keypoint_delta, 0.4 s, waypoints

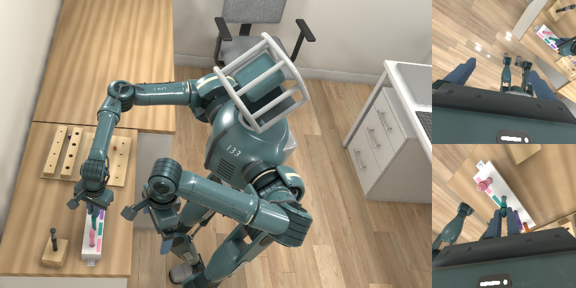R -150 1288 845, 0 100 0, -93 0 36, 12. L 39 978 612, 0 100 0, -42 0 91, 110. Base. Camera 1428, 14 72 68, 98 -19 0

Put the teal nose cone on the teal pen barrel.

R501487500488500505511500496 L500500500 B500500500
